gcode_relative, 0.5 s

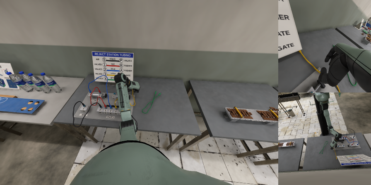R 716 -121 81, 19 10 -98, 9 -99 -8, 13, tips 22 34 129, 23 79 130, 8 52 89, -14 48 79. Base. Head -15 48. Camera 106 -20 737, 65 -17 -74, -26 -97 0

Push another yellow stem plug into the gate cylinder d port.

G91 G1 X19.4 Y-1.7 Z-17.8 A-2.7 B-10.9 C-13.9 S12.9
